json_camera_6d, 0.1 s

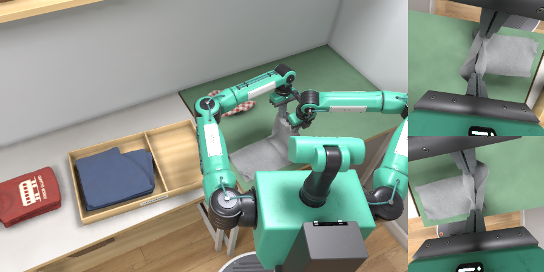R 393 -29 1606, -5 49 87, 89 -37 26, 2. L 350 -99 1666, 10 73 67, -90 36 -25, 2. Base. Camera 2166, 3 -64 -76
{"right": {"position": [0.393, -0.029, 1.606], "rotation": [-0.447, -0.792, 0.415, 0.893, -0.368, 0.259], "gripper": 0.002}, "left": {"position": [0.350, -0.099, 1.666], "rotation": [0.427, 0.578, -0.695, -0.898, 0.361, -0.252], "gripper": 0.002}, "base": [0.000, 0.000, 0.000]}

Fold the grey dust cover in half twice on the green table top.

{"right": {"position": [0.365, -0.004, 1.615], "rotation": [-0.451, -0.790, 0.416, 0.892, -0.383, 0.241], "gripper": 0.000}, "left": {"position": [0.323, -0.075, 1.675], "rotation": [0.424, 0.578, -0.697, -0.897, 0.375, -0.234], "gripper": 0.000}, "base": [0.000, 0.000, 0.000]}
